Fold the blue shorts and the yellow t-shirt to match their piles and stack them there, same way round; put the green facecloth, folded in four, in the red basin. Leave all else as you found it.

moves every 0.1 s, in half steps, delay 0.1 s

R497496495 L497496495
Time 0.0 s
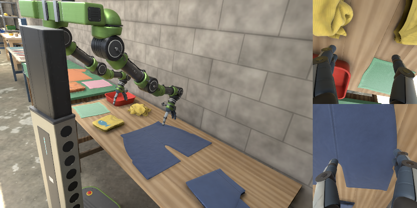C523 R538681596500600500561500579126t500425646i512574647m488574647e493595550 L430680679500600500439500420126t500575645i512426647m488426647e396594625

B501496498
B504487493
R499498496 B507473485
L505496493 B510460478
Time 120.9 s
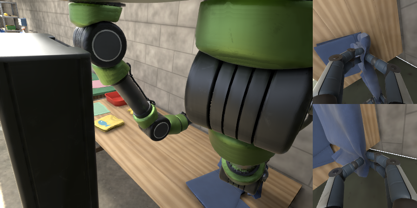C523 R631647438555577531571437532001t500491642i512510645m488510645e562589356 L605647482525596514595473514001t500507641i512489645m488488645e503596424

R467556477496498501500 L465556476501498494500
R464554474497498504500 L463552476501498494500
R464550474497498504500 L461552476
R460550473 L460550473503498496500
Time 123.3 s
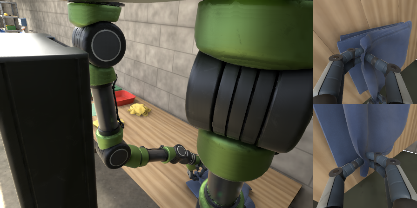C523 R595690415544586524575449542001t500491642i512510645m488510645e543605337 L569689459536591519590460517001t500507641i512489645m488488645e467612400

R473520482497498504500 L472520484
R476516484497498504500 L476518486
R482512487 L480514487
R485510490 L485510490500500498500
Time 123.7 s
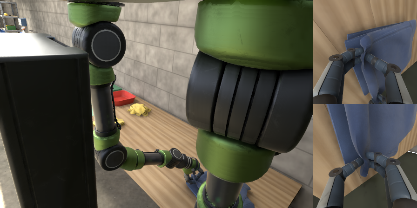C523 R591693412542587523576452544001t500491642i512510645m488510645e541606336 L565693456537591520590460517001t500508641i512489645m488488645e464612398

hold
L495502495
L496500497
hold
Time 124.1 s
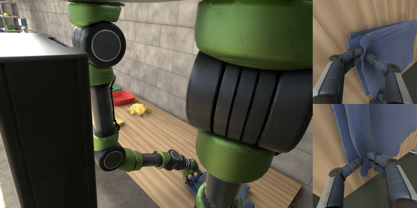C523 R589695411542588523576452544001t500491642i512510645m488510645e541606335 L563695455538590520590459517001t500508641i512489645m488488645e463612397

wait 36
R494502497 L496500497
R493504495498500502500 L492504497
R489510494 L488508496
R487512494 L484512496
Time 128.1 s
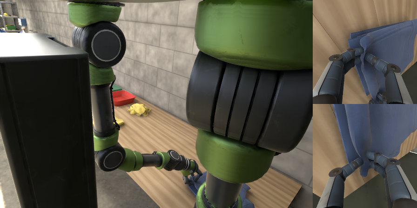C523 R589695411542588523576452544001t500491642i512510645m488510645e541606335 L563695455538590520590459517001t500508641i512489645m488488645e463612397

R485514494 L483514495i500518492
R483514493 L483516495500500502500
R485514494 L484514496t500480489
R487512494 L486512496
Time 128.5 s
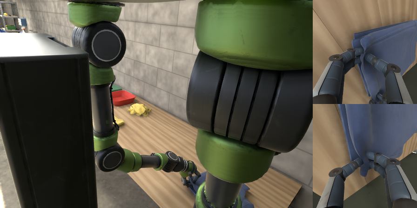C523 R587697411541588522576453545001t500491642i512510645m488510645e540606335 L561697454538590520590459517001t500508641i512489645m488489645e462612397

hold
hold
Lm500518491
hold
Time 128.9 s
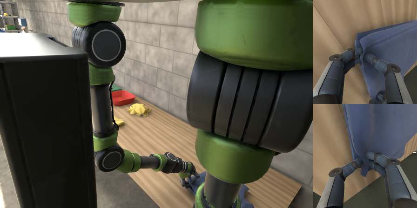C523 R586698410541588522576453545001t500491642i512510645m488510645e540606335 L560698454537591520590459517001t500507641i512489645m488489645e462612396

hold
R498498498500500500500 L498498500500500500500
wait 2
L498500498
hold
R498502498t500514492i500488494m500488494 L496502497t500487493i500513494m500512494
R498504498t500497500i500504500m500504500 L494504499t500505501i500497499m500497499
R498504498498500502500t500481503i500518502m500517502 Lt500520504i500484501m500484501
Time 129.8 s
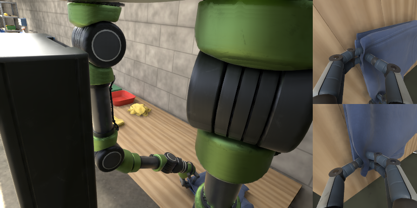C523 R586698410541588523576453545001t500491642i512510645m488510645e540607335 L560698454537591520590459517002t500508641i512489645m488489645e462612396

Rt500478503i500521502m500520502 Lt500524504i500481501m500482501
Rt500479502i500521501m500519501 Lt500523503i500483501m500483502
R498500498500500500500t500488501i500509500m500509500 Lt500511501i500492501m500492501
Rt500490501i500502500m500502500 Lt500502500
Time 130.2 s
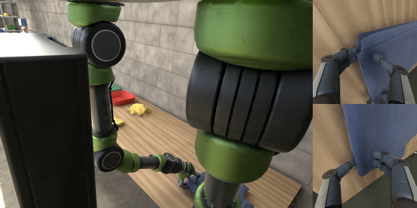C523 R585698410541589522576454545036t500475644i512528646m488528647e540606335 L559699454537591520590459517040t500530645i512472646m488472646e462612396

Rt500499500
Rt500502500 L498498498t500498500i500501500
hold
L496500497
R500500500
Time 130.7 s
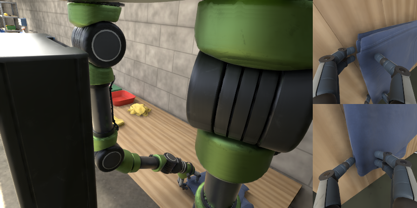C523 R585699410541589522576454545045t500468645i512530646m488530647e540606335 L559699454537591520590459517045t500532646i512470647m488470647e461612396

hold
L498500500
hold
R498500498
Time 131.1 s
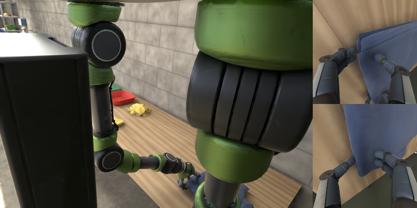C523 R585699410541589522576454545044t500469645i512530646m488530647e540606335 L559699454537591520590459517044t500531646i512470647m488470647e461612396

hold
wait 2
R493498495 L493498495500502502500
R485496492t500500501 L487496490499502504500
R474494486 L476494484497500506500
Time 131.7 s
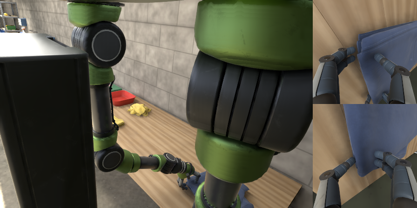C523 R585699410541589522576454545044t500469645i512530646m488530647e540606335 L559699454537591520590460517044t500531646i512470647m488470647e461612396

R465490480502502500500 L467488479497500508500
R455482475 L460482473494502511500
R450474470t500500499 L454474471494504513500
R452464472 L454462473494504515500
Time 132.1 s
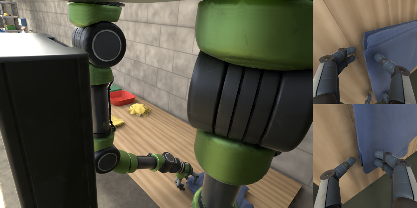C523 R582698408541589522577454544044t500469646i512530646m488530647e537608331 L555698452534592519591463517044t500531646i512470647m488470647e458612394

R455456475 L455456477493504517500
R467450481 L466450485493504517500
R478448486 L479446491494504515500
R489444494500500498500 L490444496494504513500
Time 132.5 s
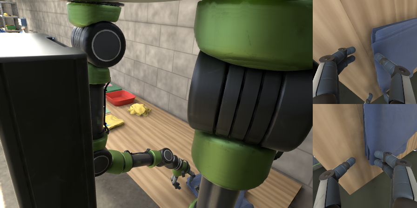C523 R574692404541588522577453544044t500469645i512530646m488530647e532610323 L548692448527595514595471515044t500531646i512470647m488470647e452612389

R496442497 L498440500496504514500
R502438500501500496500 L502438502496504512500
R504436501 L504434503496504512500
R508436503503500496500 L508436503496502510500
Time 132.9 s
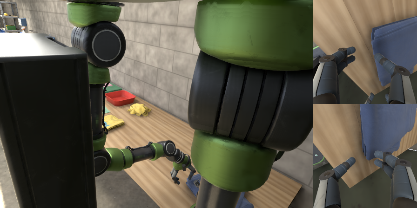C523 R573684403542588522576453544044t500469645i512530646m488530647e531611320 L547683447520597511597479514044t500531646i512470647m488470647e451612389

R508440503503500496500 L510438504497502508500
R510450504 L510450504
R508460501 L508460503497502504500
R506474501500500498500
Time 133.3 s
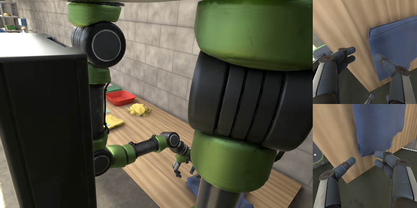C523 R574674404543587523576451543044t500469645i512530646m488530647e531611319 L548674448516598509598483513044t500531646i512470647m488470647e453612390

L502486500
hold
hold
hold
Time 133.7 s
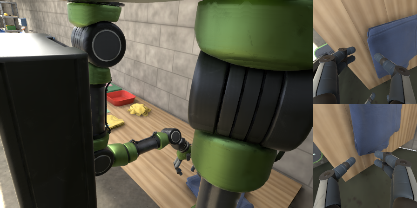C523 R575671404544587523575450543044t500469645i512530646m488530647e531611319 L549671448515599508598484513044t500531646i512470647m488470647e454612391

hold
B500501500
B501504500
B502509500
B504514500
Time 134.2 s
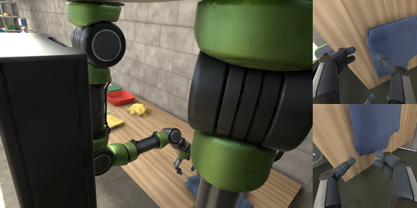C523 R575671405544587524575450543044t500469645i512530646m488530647e530611320 L549671449515599508598484513044t500531646i512470647m488470647e453612391

B505518500
B506523501
B506528501
B507532501
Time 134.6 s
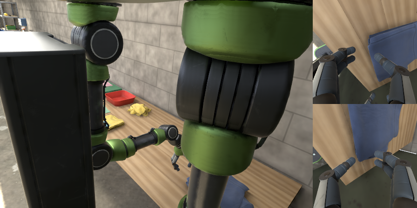C523 R571671413544587524575450543044t500469645i512530646m488530647e528611327 L545671457515599508598484513044t500531646i512470647m488470647e451612398

B509536500
B510540501
B511544501
B511547501
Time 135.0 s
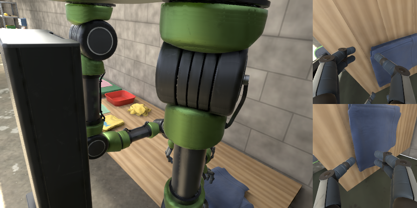C523 R565671428544587524575450544044t500469645i512530646m488530647e522611341 L538671472515599508598484513044t500531646i512470647m488470647e444612412

B512551501
B513555501
B514558501
B515560501
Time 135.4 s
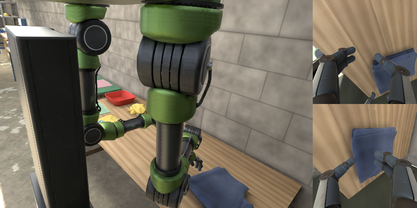C523 R557671446544587524575450544044t500469645i512530646m488530647e513611360 L530671490515599508598484513044t500531646i512470647m488470647e435612432

B515562502
B516565502
B516567501
B517569501
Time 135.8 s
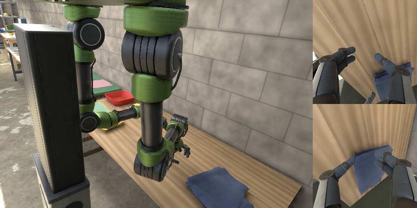C523 R546671471544587524575450544044t500469645i512530646m488530647e502611385 L519671514515599508598484514044t500531646i512470647m488470647e425612456

B517570501
B517571502
B517572502
B517573502
